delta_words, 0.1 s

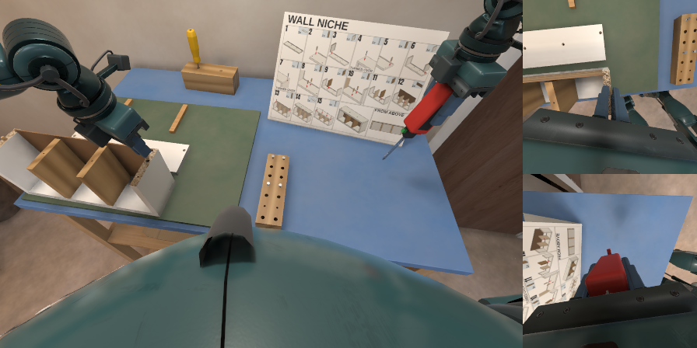R 356 323 396, -1 100 0, 10 0 -99, 42. L -237 347 313, 9 98 18, 88 0 -48, 6. Base. Head -6 54. Camera 1331, 0 81 59, 100 0 0

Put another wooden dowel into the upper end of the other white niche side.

R up 1 close 10 L left 3 down 5 away 1 tipaway 0 close 6 B500500500 E500500
